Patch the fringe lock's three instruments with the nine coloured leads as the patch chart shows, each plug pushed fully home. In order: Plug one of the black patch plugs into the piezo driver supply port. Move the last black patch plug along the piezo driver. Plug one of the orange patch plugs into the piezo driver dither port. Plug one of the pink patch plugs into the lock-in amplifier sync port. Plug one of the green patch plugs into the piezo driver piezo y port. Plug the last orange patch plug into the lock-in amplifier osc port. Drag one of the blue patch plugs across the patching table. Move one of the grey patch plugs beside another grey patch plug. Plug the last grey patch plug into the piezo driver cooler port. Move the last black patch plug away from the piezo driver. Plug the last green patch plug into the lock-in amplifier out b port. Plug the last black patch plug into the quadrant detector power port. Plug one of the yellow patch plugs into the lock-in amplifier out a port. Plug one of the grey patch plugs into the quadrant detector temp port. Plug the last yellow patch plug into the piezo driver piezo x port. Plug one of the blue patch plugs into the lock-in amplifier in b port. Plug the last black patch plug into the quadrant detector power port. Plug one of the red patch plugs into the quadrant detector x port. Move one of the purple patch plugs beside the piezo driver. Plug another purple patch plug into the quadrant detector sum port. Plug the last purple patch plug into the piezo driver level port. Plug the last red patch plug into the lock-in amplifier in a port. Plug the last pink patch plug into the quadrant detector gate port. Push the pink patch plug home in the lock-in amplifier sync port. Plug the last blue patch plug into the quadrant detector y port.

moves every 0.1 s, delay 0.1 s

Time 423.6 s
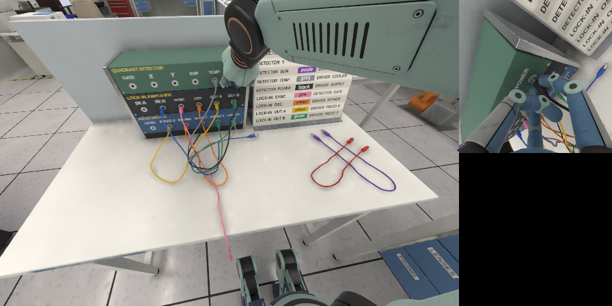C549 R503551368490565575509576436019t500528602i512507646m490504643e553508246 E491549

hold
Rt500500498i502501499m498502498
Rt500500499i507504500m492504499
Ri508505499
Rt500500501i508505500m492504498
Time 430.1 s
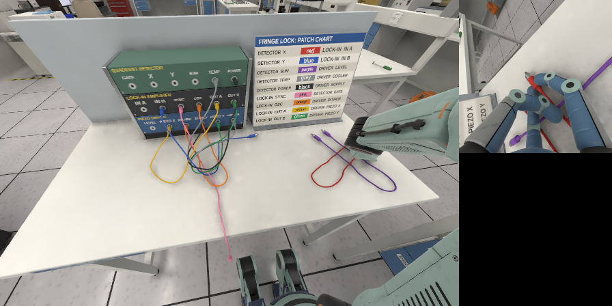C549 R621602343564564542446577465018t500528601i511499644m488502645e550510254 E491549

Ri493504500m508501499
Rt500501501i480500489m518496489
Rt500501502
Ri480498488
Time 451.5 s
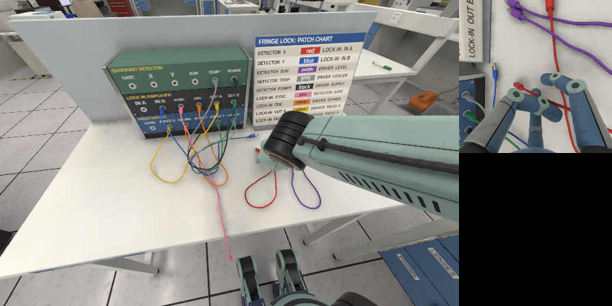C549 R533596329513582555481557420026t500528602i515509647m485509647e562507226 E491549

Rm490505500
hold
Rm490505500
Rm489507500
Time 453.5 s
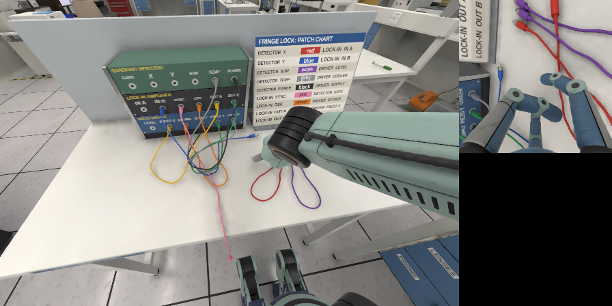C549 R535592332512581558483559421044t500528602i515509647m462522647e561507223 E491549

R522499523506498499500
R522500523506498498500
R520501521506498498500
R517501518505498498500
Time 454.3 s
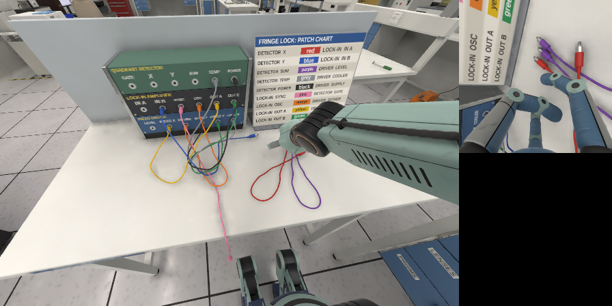C549 R547591345511573567489568428044t500528602i515509647m462522647e553506226 E491549

hold
Rm509495500
Rm509495502
Rm509495502
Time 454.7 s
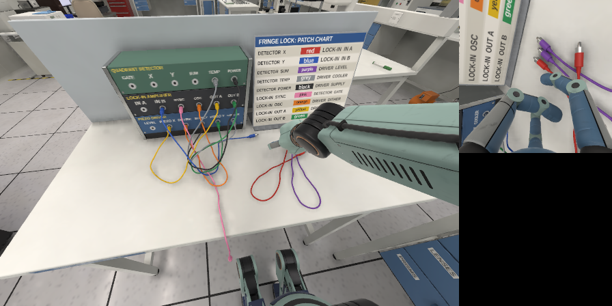C549 R547592345511573568489569428040t500528602i515509647m467519647e553506226 E491549

Rm510494501
Rm512493499
Rm512493498
Rm510494498
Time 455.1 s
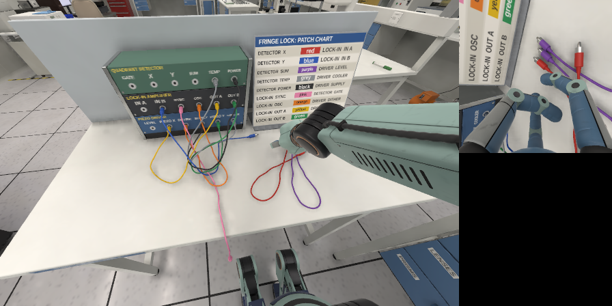C549 R547592345511573568489569428031t500528602i515509647m479512648e553506226 E491549

hold
hold
R503503507496501499500
R506507514491502499500
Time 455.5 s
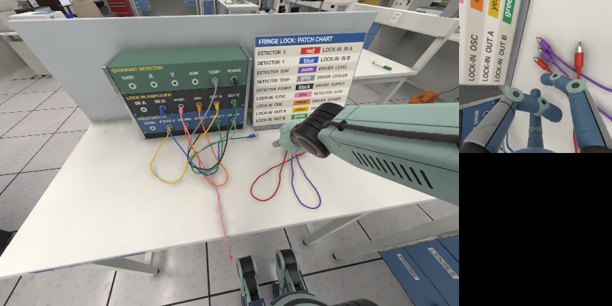C549 R548592346512574566489567427026t500528602i515509647m485509646e553506228 E491549

R508511519487500501500
R508512519487499503500
R506513513492498503500
R503513506496498502500
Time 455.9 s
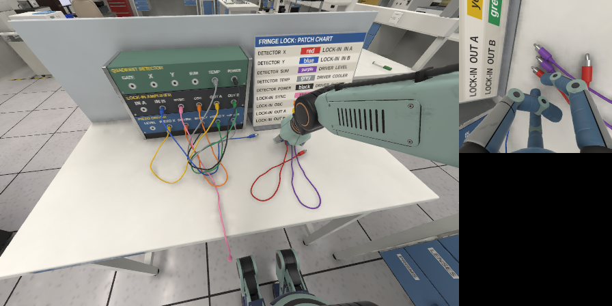C549 R551598353509585553488553416026t500528602i515509647m485509646e550507241 E491549

R502508502
R502504500
R504502499
R505502499i500501501
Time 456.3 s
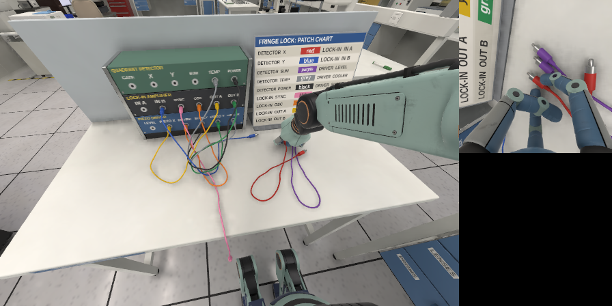C549 R552600353508585552488552416026t500528602i515508646m485509646e549507243 E491549

R504503500
R502504500i500501501
R500505500
R500506500i502503501m501501501
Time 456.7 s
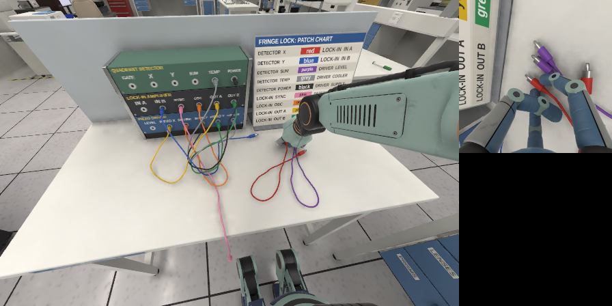C549 R553601353508585552488553416024t500528602i514507646m485507646e549507243 E491549

R500506500i503505502m501503502
Ri505508502m500505502
Ri506510503m499509503
Ri507513504m497512504
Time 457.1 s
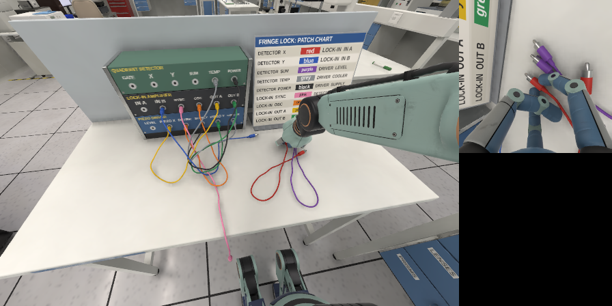C549 R553601353508585552488553416023t500528602i514507646m487506646e549507243 E491549

Ri508515504m495514504
Ri484495492m517494491
Rm518493490
Rm517493490
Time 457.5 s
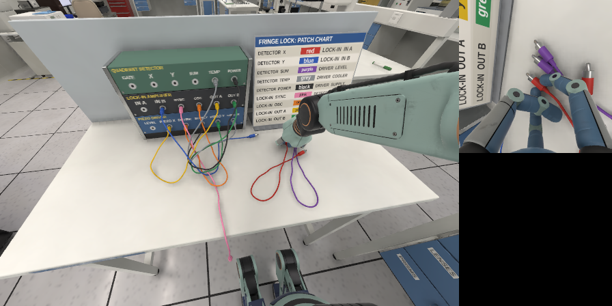C549 R553601353508585552488553416019t500528602i512505644m490504645e549507243 E491549

Ri488499495m514498493
Ri488501496m514501494
hold
hold
hold
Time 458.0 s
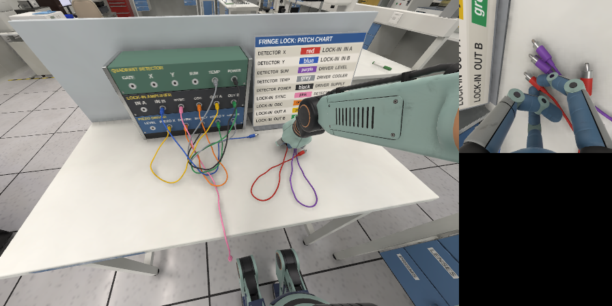C549 R553602353508585552488552416018t500528602i512504644m490503644e549507244 E491549

hold
hold
hold
R499500501
R499497500
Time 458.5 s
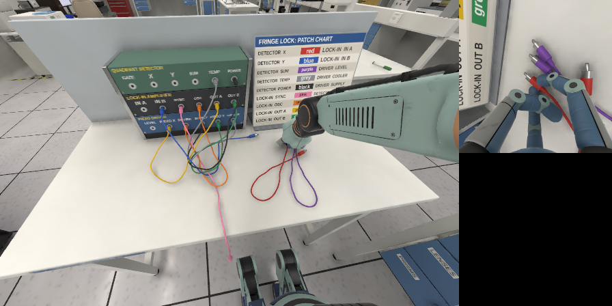C549 R553601353508585552488552416019t500528602i512504644m490504644e549507244 E491549

R500494500
R500491500
R499488500
R498484498
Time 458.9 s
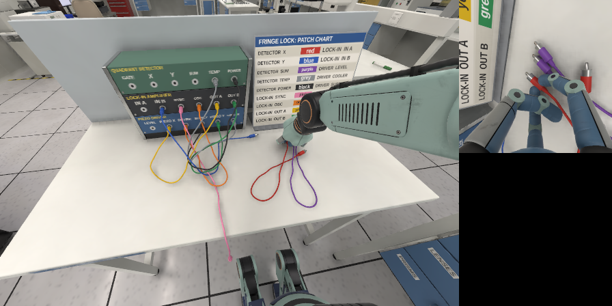C549 R553598353508585552488552416019t500528602i513507646m490505644e549507242 E491549

R494471493500499501500
R489459487500498502500i487497494
R484454481500498504500t500500498
R480458478499497505500m512501495
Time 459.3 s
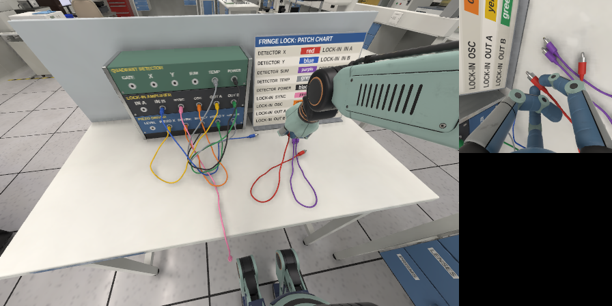C549 R548582348504585552488552416019t500528602i513507646m492504644e550506231 E491549

R477460476499495504500i487496493
R475461476500494503500
R471463479500491501500
R466463483499487499500
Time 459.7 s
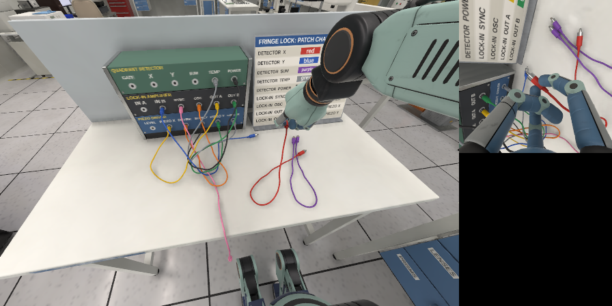C549 R535563337495585552496552415018t500528600i512507646m492504644e555507219 E491549

R462467488500484497500
R458469491501482496500
R457471493501483497500
R455473494501484497500
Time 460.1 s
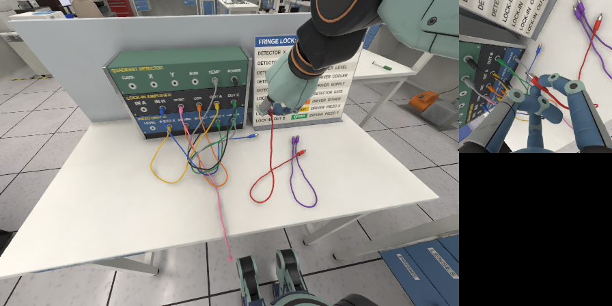C549 R520551333488585551518553417018t500528600i512507645m491504644e563507222 E491549

R452477495501487499500
R451482497501489501500
R448488498501490501500
R448493499501491501500
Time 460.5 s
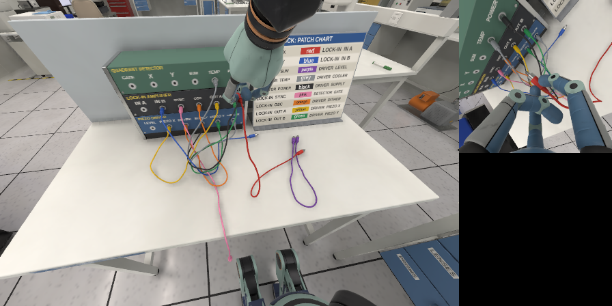C549 R498543331481584550533554422018t500528600i512507645m491504644e565507234 E491549

R447495500501492502500
R447497500502492502500
R446499500502492502500
R447499501501493502500
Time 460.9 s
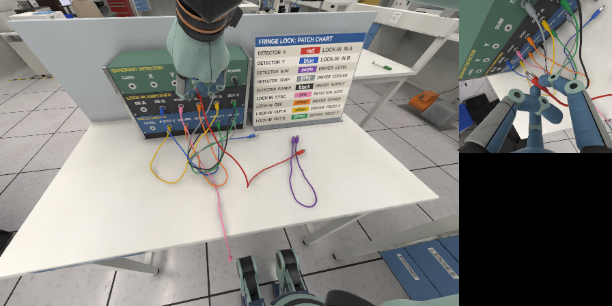C549 R475541331474583549541556427018t500528600i512507645m491504644e557508246 E491549

R448501502500495501500
R448503503500496501500
R448504504501496501500
R449504504501496501500
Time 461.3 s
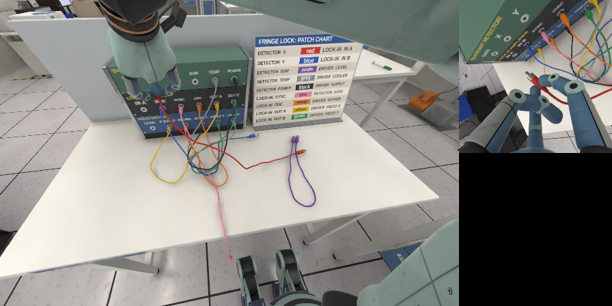C549 R452542332470583547545556430018t500528600i512507645m492504644e541511256 E491549

R448504504500496501500
R450506506500499501500
R470510512499511500500
R493513518498523500500
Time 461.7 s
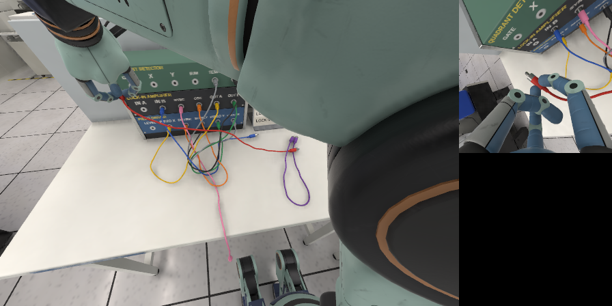C549 R433545335472584547543555428018t500528600i512507645m492505644e523518263 E491549

R516514523498528500500
R530513525500527500500
R527510525501518500500
R515507521500508500500
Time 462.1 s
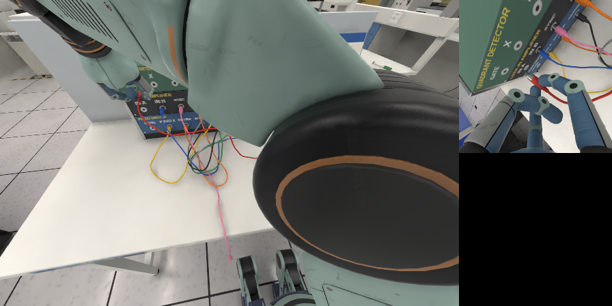C549 R442550346490584553514554417018t500528600i512507645m492505644e519521267 E491549

R507505513500503499500
hold
R500500500
hold
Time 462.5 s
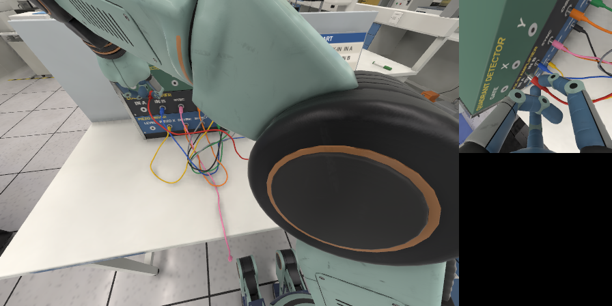C549 R444552349492584553512554417018t500528600i512507645m492505644e518522268 E491549

hold
hold
hold
hold
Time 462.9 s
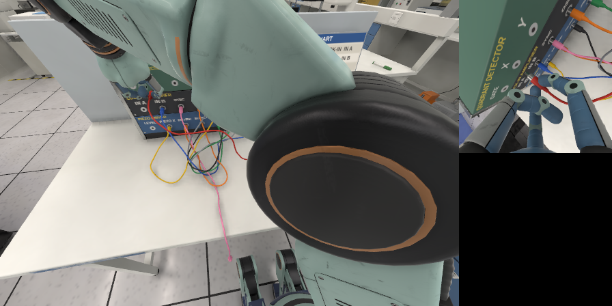C549 R444552349492584554513554417018t500528600i512507645m492505644e518522268 E491549

hold
hold
hold
hold
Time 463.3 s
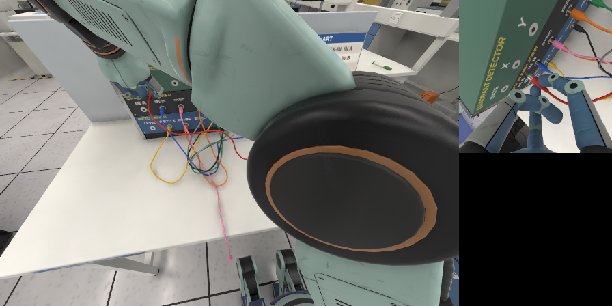C549 R444552349492584554513554417018t500528600i512507645m492505644e518522268 E491549

hold
hold
hold
hold
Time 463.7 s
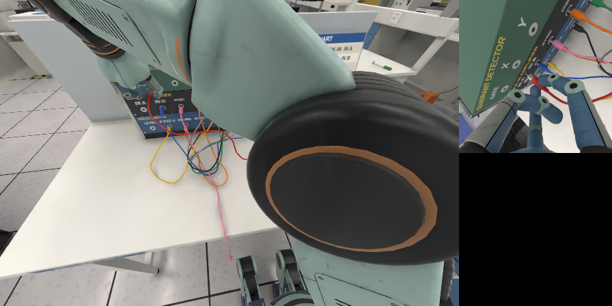C549 R444552349492584554513554417018t500528600i512507645m492505644e518522268 E491549

hold
hold
hold
hold
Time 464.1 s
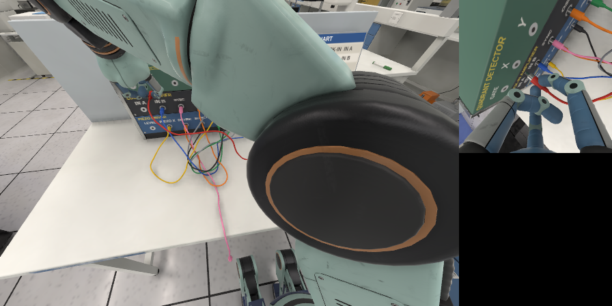C549 R444552349492584554513554417018t500528600i512507645m492505644e518522268 E491549

hold
hold
hold
hold
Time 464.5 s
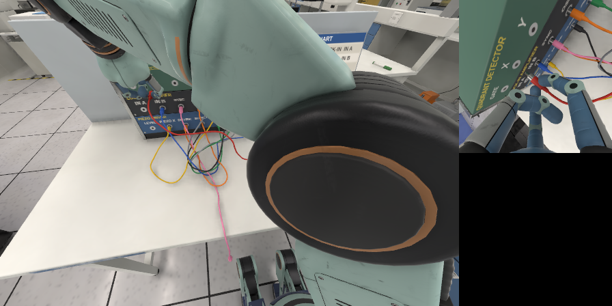C549 R444552349492584554513554417018t500528600i512507645m492505644e518522268 E491549

Ri494497500m506497498
Rt500500501i484491490m515491489
hold
Rt500500502m515494490
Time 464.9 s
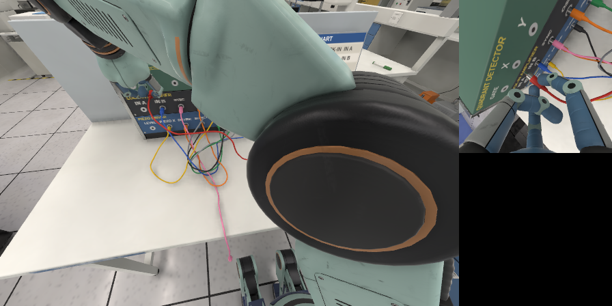C549 R444552349492584554513554417017t500528601i512502645m491499643e518522268 E491549

Ri485498492m515499492
Rm515501493
Rt500500498i486500493
hold
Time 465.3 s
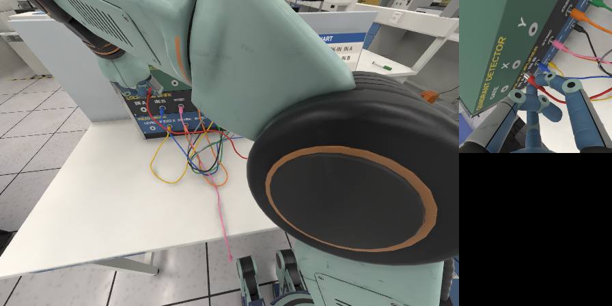C549 R444552349492584554513554417016t500528602i512502644m491499643e518522268 E491549

hold
hold
hold
R501500503498498500500
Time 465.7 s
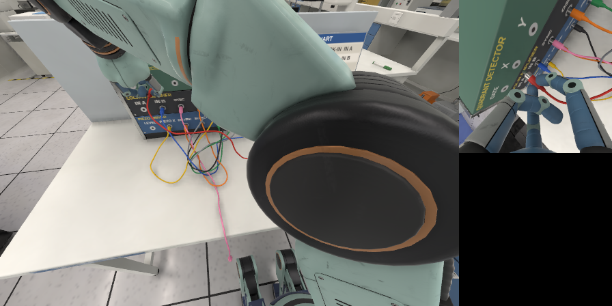C549 R444552349492584554513554417016t500528600i512502644m491499643e518522268 E491549

R501500506496495500500
R500500508495493500500
R500499507496494500500
R500499505498496500500
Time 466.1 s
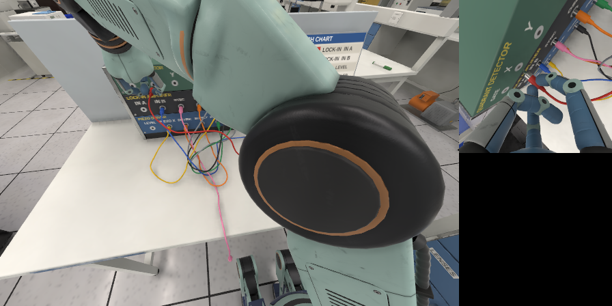C549 R444552352488587547520549415016t500528600i512502644m491499643e517524271 E491549

R500500504
R500500505500500500500
R499500505
R499500505
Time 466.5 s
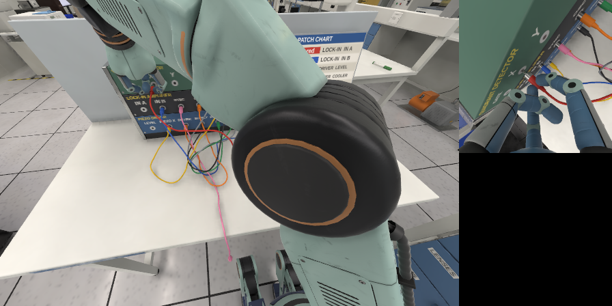C549 R444552354488588547521548415016t500528600i512503644m492500643e515525273 E491549

R500499504
R500499503
hold
hold
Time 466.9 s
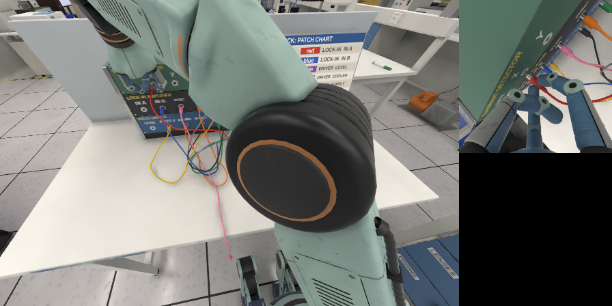C549 R444551355488588547521548415017t500528600i512504645m492501643e514526273 E491549

hold
Rt500501502i489496497m512497494
Rt500500499i483493490m517494489
Ri483493489
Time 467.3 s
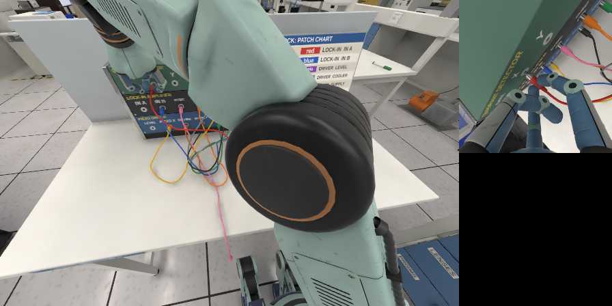C549 R444551355488588547521548415017t500528601i512505646m491501643e514526273 E491549

Rt500499499
Ri484494490m518496489
Rt500500501i485495491m518497489
hold
hold
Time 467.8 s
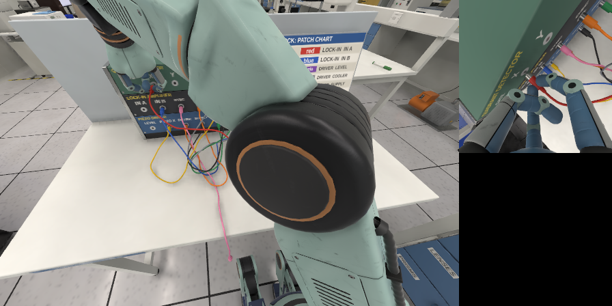C549 R444551355488588547521548415016t500528600i511503644m491500643e514526273 E491549

hold
R501500502
R501499503
R501499505
R500500508
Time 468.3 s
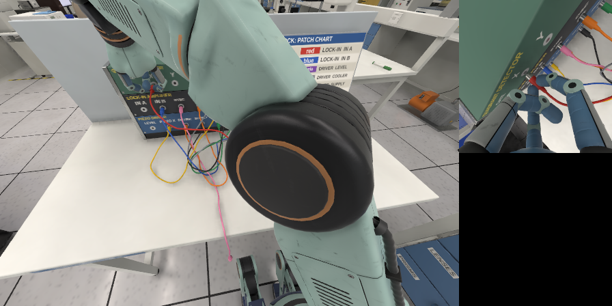C549 R444551355488588547521548415016t500528601i512503644m491501643e514527274 E491549

R499500509
R499500509
R499501509
R500502509
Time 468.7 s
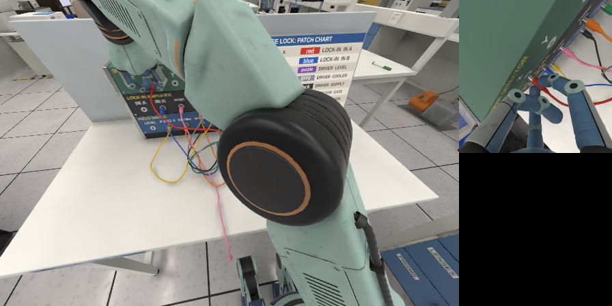C549 R444550357488588546521548415018t500528600i511507644m491504644e512529276 E491549

hold
hold
hold
R499501503
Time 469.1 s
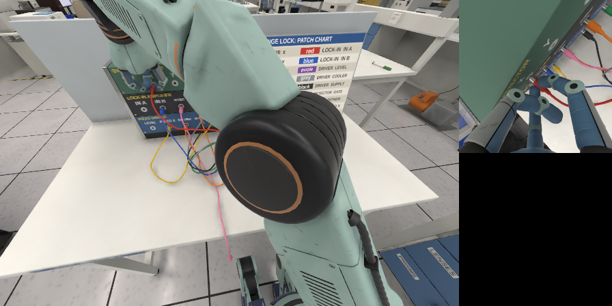C549 R444550358488588546521548415018t500528601i511507644m491504644e512529276 E491549

R499500502
R499500504
R499500508
R499501509
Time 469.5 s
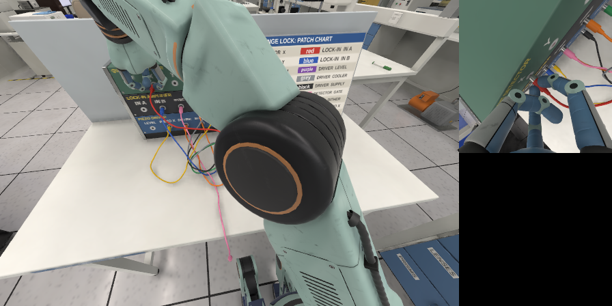C549 R443550358488588546521548415017t500528600i511506644m491504644e511530277 E491549

hold
R500502506
hold
hold
